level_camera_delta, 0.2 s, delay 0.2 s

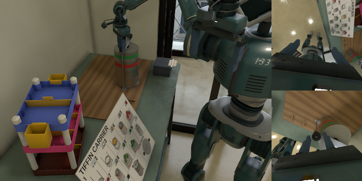R -80 622 1226, 0 100 1, -45 -1 90, 42. L 199 329 583, 0 100 0, -67 0 74, 110. Base. Camera 916, 0 60 80, 100 1 0

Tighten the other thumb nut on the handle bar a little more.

R503452515500472500500 L500500500
